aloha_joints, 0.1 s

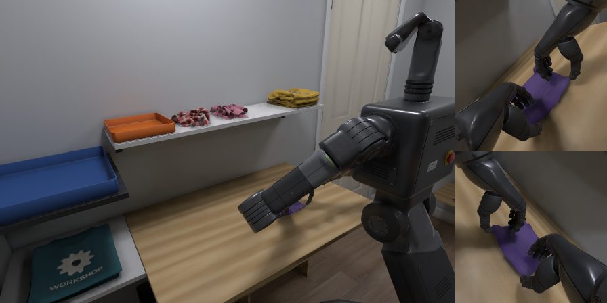R joints 29 26 -70 107 4 -59 54, 382 9 827, 9 12 -99, 90 41 13, 44, tips 15 17 124, 21 76 125, 4 76 126, -13 77 122, -28 79 109. L joints 31 49 -72 114 11 -44 56, 381 122 825, 9 -12 -99, -90 42 -13, 44, tips 15 -17 125, 21 -76 125, 4 -76 125, -12 -77 122, -28 -79 109. Torso joints 389. Base. Camera -360 841 1493, 81 -47 -35, -52 -85 -5
[0.536, 0.856, -1.260, 1.986, 0.188, -0.776, 0.981, 0.46, 0.015, -0.017, 0.125, 0.021, -0.076, 0.125, 0.004, -0.076, 0.125, -0.012, -0.077, 0.122, -0.028, -0.079, 0.109, 0.498, 0.462, -1.220, 1.875, 0.073, -1.035, 0.948, 0.46, 0.015, 0.017, 0.124, 0.021, 0.076, 0.125, 0.004, 0.076, 0.126, -0.013, 0.077, 0.122, -0.028, 0.079, 0.109, 0.389, 0.000, 0.000, 0.000]

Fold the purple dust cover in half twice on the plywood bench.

[0.540, 0.850, -1.258, 1.991, 0.189, -0.799, 0.983, 0.49, 0.015, -0.014, 0.125, 0.021, -0.078, 0.125, 0.004, -0.079, 0.125, -0.012, -0.080, 0.122, -0.028, -0.082, 0.109, 0.498, 0.462, -1.220, 1.875, 0.072, -1.034, 0.948, 0.46, 0.015, 0.018, 0.124, 0.021, 0.076, 0.125, 0.004, 0.076, 0.126, -0.012, 0.077, 0.121, -0.028, 0.079, 0.109, 0.389, 0.000, 0.000, 0.000]
